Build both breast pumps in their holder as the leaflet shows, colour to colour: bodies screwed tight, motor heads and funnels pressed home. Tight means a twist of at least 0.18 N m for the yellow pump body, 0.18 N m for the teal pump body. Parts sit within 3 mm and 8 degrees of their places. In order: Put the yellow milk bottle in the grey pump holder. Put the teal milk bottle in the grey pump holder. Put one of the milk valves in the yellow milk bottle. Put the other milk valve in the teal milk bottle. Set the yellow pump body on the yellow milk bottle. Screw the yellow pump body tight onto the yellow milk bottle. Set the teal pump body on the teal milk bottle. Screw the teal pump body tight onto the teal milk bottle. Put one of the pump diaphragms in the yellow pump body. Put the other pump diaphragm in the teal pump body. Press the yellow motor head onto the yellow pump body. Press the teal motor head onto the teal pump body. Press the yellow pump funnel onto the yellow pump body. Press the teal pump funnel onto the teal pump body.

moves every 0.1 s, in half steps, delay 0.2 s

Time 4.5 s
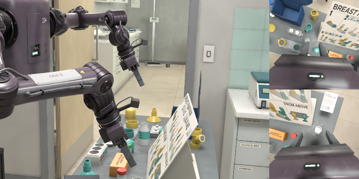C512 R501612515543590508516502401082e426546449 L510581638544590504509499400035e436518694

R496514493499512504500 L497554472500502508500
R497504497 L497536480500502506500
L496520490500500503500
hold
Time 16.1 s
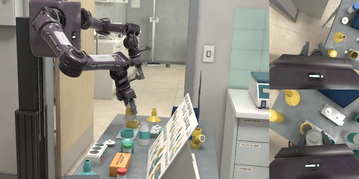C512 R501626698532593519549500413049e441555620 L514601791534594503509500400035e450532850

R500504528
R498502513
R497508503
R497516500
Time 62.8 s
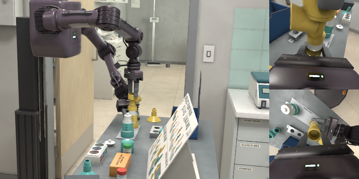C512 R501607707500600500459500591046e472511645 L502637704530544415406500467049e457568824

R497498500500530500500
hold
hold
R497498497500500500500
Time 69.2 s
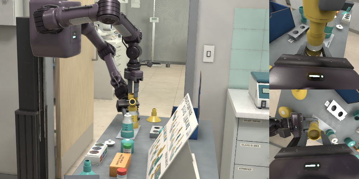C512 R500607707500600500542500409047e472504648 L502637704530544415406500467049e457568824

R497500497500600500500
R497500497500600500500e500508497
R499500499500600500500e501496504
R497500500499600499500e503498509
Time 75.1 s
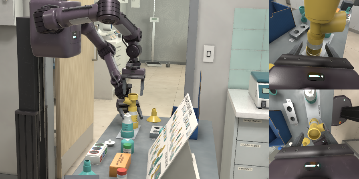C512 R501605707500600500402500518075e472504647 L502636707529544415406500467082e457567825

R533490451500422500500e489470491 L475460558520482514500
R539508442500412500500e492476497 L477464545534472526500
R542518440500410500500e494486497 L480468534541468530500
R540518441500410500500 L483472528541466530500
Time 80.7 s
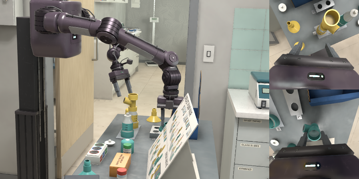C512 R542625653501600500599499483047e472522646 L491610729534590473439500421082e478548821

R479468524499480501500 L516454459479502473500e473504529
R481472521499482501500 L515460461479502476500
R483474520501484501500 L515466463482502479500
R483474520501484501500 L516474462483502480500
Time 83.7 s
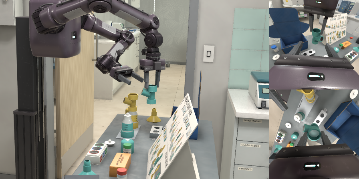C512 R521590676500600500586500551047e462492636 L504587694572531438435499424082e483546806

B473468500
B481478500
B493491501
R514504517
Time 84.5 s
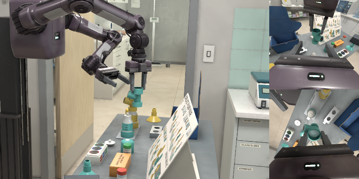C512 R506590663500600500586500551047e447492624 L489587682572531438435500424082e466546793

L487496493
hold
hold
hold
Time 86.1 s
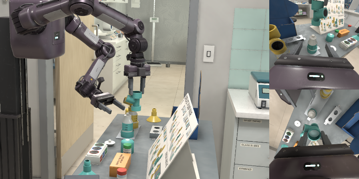C512 R504594662500600500586501551047e448495624 L484622682572530438435500424082e458563786

L531536478
L530524476e506502472
L531516475
L531512472
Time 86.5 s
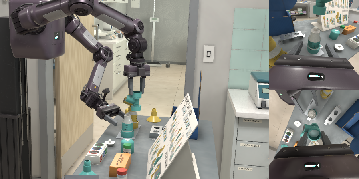C512 R504594663500600500586500551047e448495624 L491633677572530438435500424082e456568780

L524510476
L517508483
L509502492
hold
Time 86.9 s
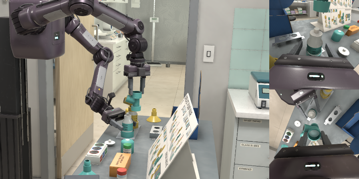C512 R504594663500600500586500551047e448495624 L498637671572531438435500424082e457569774

hold
L497498503500500500461
hold
hold
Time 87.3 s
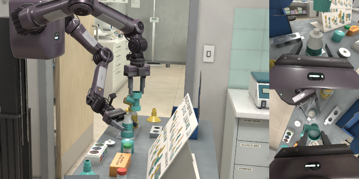C512 R504594663500600500586500551047e447495624 L499637671572531438435500424082e457569773

hold
hold
hold
hold
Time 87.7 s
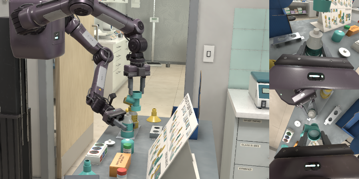C512 R504594663500600500586500551047e447495624 L499637671572531438435500424049e457569773

hold
R489502511
R480506522
R471510531
R469510536501498499500
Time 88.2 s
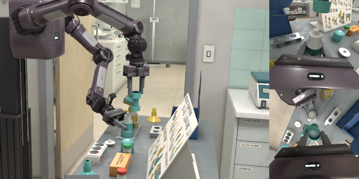C512 R503595664500600500586501551047e448495624 L499637671572531438435500424049e457569773

R470510535
R474508528
R481506518
R490504510
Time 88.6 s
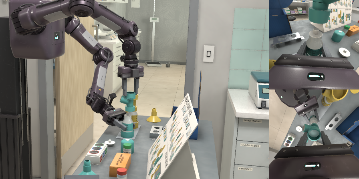C512 R497598671500600500586500551047e448496624 L499637671572531438435500424049e457569773

R496508504
R497514503
R497518500
R497518500
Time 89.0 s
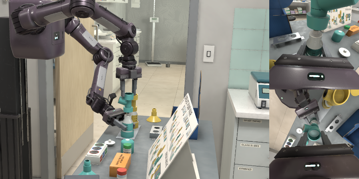C512 R495600673500600500586500551047e449497624 L499637671572531438435500424049e457569773

R499518501
R497518503
R497514503
R496516501499508499500
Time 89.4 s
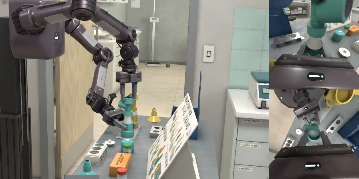C512 R495604673500600500586500551047e449499625 L499637671572531438435500424049e457569773

R496516501500546500500
R496514501501586501500
R499508499500604500500
R499500501500604500500
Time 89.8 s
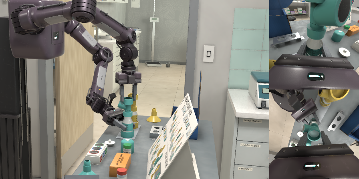C512 R495606673500600500596500529047e450502625 L499637671572531438435500424049e457569773

R497496500500604500500
R497496500500606500500
R499498501500606500500e503512503
R499500501500606500500e503500506
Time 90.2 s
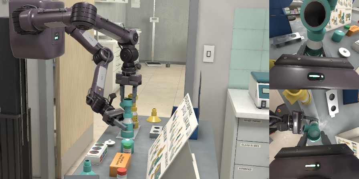C512 R495606673500600500587500451047e450509622 L499637671572531438435500424049e457569773

R497498503499604499500e503498506
R497500503499604499500e501502501
R499500501501606499500e501508501
R497498500501606499500e500502500
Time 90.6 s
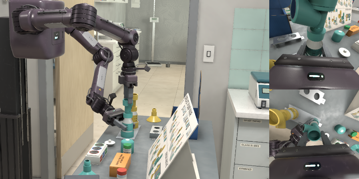C512 R495607673500600500524500403047e450510622 L499637671572531438435500424049e456569773

R497498500500606500500e503504506
R497498500500606500500e503500506
R497498500500606500500e503500506
R497498500500606500500e503500506
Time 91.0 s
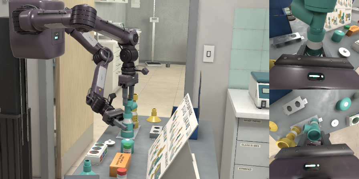C512 R495607673500600500446501416047e450511621 L499637671572531438435500424049e457569773

R499498501500606500500e503500506
R499498501500606500500e503498506
R499498501500606500500e503502506
R499498501500606500500e503500506 L499498501500500500500
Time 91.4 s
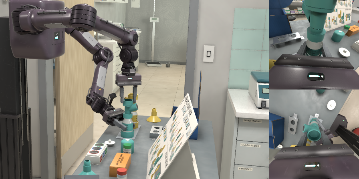C512 R495607673501600500402501482047e450510621 L499637671572531438435500424049e457569773

R499498501500606500500e504506507
R497498500500606500500e503500506
R497498500500606500500e501502501
R497498500500606500500e501502501
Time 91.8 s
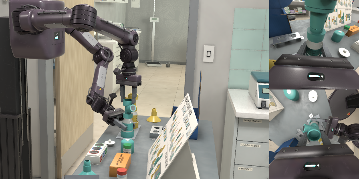C512 R495607673501600500419501559047e450511622 L499637671572531438435499424049e457568773

R499498501500606500500
R499498501500602500500e501518499
R497498500501582499500
R497498500501558499500
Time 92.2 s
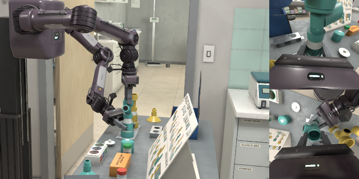C512 R495607673500600499487501599047e450512621 L499637671572532438435499424049e457568773

R499498501500532500500
R499498501
hold
hold
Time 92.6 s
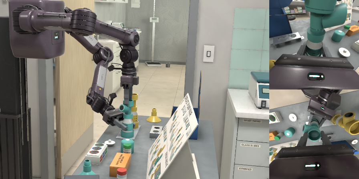C512 R495607673500600500525500597047e450514621 L499637671572532438435500424049e457568773

R497498500500500500516
hold
hold
hold
hold
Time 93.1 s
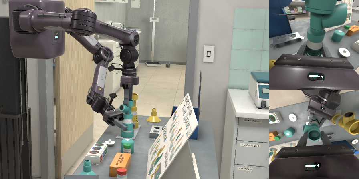C512 R495607673500600500525500597054e450515621 L499637671572532438435500424049e457568773

hold
R497496503500492500500
R497492503500476500500
R499490501500450500500e501480504
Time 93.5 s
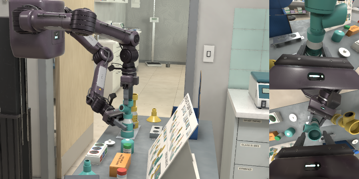C512 R495607673500600500524500597063e450514621 L499637671572531438435500424049e456568773

R499494501500420500500e503476509
R497498503500402500500
R496498501500396500500
R497498500500394500500e503476511
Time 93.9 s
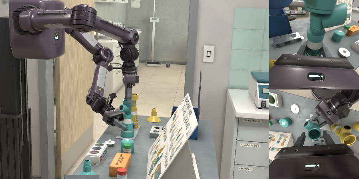C512 R495606673500600500477500597063e450511621 L499637671572531438435500424049e457569773

R499498501500394500500
R499498501500396500500e503474514
R497498500499396499500
R497498500499394499500
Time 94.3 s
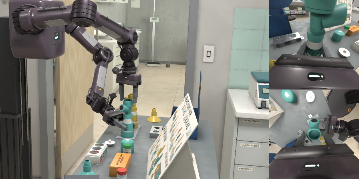C512 R495606673500600500414500550063e450506623 L499637671572531438435500424049e457568773

R497500503500394500500e504472524
R499498501500396500500
R497498500499396499500e503488514
R496498501499394499500e503498509
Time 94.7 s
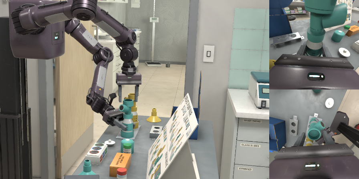C512 R495606673500600500404500472063e450499626 L499637671572531438435500424049e457568773

R496498501500394500500e503506503
R499498501500396500500e503504503
R499500501500396500500e503500506
R499498501500394500500e503502506
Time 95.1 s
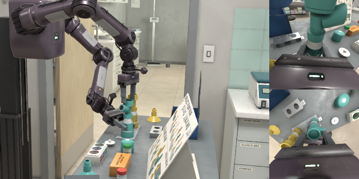C512 R495606673500600500454500411063e450497627 L499637671572531438435500424049e457568773

R497498500499394499500e501500504
R497498500499394499500e503504503
R497498500500396500500e503504503
R497500500500396500500e503502506
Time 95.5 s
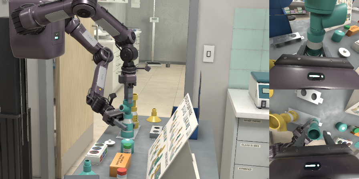C512 R495606673501600500534500406063e450497628 L499637671572531438435500424049e457568773

R499500501500394500500e501504501
R499498501500394500500e503506503
R497498500499396499500e503504503
R496498501499396499500e503506503
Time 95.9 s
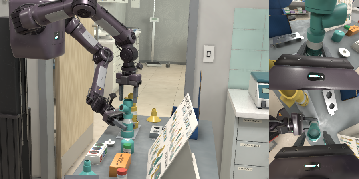C512 R495606673500600501591500459063e450497628 L499637671572531438435500424049e457568773

R496498501499394501500
R499502501499410501500
R499506501500438500500
R497506500500466500500
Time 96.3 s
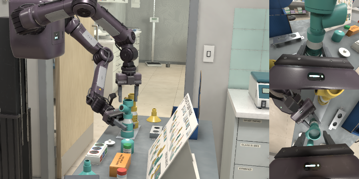C512 R495606673500600500593500537063e450496628 L499637671572531438435500424049e457568773

R497502500
hold
hold
R499498501500500500480
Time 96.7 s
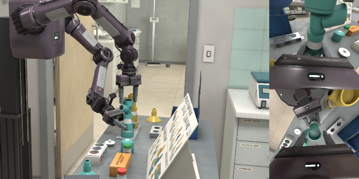C512 R495607673500600500583500556063e450494630 L499637671572531438435500424049e457568773

hold
hold
hold
hold
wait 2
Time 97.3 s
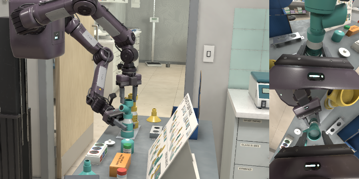C512 R495607673500600500583500557048e450494630 L499637671572531438435500424049e457568773

hold
R497500500500524500500
R496500501500566500500
R497500500501592499500
R497500500501600499500
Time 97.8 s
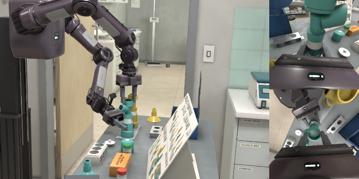C512 R495607673500600500590500544047e450495630 L499637671572531438435500424049e457568773

R499500501500602500500
R499500501500602500500
R499500501500602500500
R497500500501602499500
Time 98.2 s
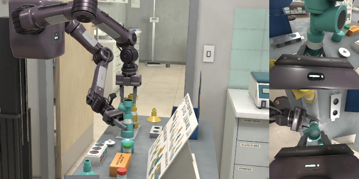C512 R495607673500600500595500469047e450501626 L499637671572531438435499424049e457568773

R497500500501602499500
R499500501500602500500
R499500501500602500500
R499500501500602500500e500512497
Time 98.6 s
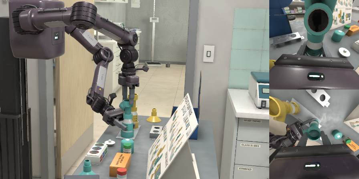C512 R495608673500600500545500411046e450508622 L499637671572532438435500424049e457568773

R499500501500602500500e501500501
R497500503500602500500e503498506
R497500500500602500500e503500506
R497500500500602500500e501504501
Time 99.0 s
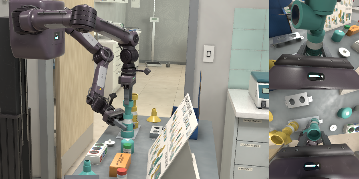C512 R495608673500600500468500405046e450511621 L499637671572532438435500424049e457568773

R497500500500602500500e501502501
R497500500500604500500
R497500500500602500500e503502506
R497500500500602500500
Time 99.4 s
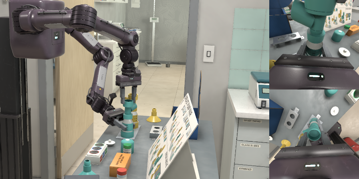C512 R495608673500600500410500455046e450511621 L499637671572532438435500424049e457568773

R497500500500602500500e503500506
R497500500500602500500e503500506
R497500500500594500500e504496510
R497500500500580500500
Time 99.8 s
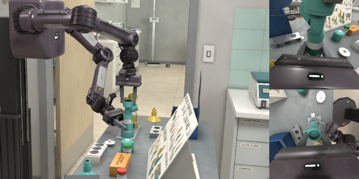C512 R495608673501600500405500532047e450512621 L499637671572531438435500424049e457568773

R497500500500560500500
R497500500500542500500e501506501
R497500500500530500500
R496500501500520500500e503498506
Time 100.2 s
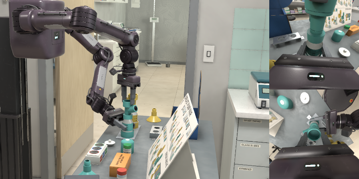C512 R495608673501600500436500577046e450512621 L499637671572531438435500424049e457568773

R496500501500512500500
Re503488509
R497500500500502500500
hold
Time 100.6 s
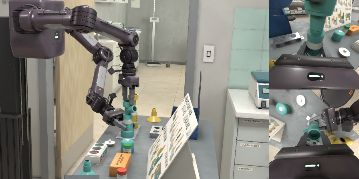C512 R495608673501600500448500585046e450512621 L499637671572531438435500424049e456568773

hold
hold
R497500500500530500500
R497500500500558500500
R497500500500566500500
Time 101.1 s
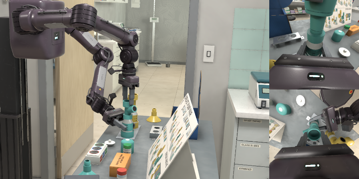C512 R495608673501600500448500585046e450510622 L499637671572531438435500424049e457569773

R497500500500564500500e501512501
R497500500500552500500
R496500501500536500500
R496500501500524500500
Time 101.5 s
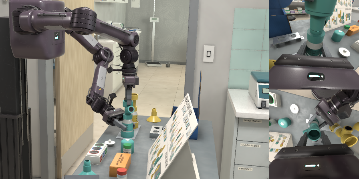C512 R495608673501600500492500600046e450513621 L499637671572531438435500424049e457568773

R496500501500514500500
R497500500500508500500
hold
hold
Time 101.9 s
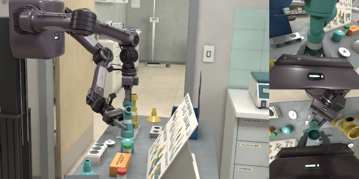C512 R495608673501600500513500599046e450515620 L499637671572531438435500424049e457568773

R496500501500500500500
hold
hold
R499500501500500500516
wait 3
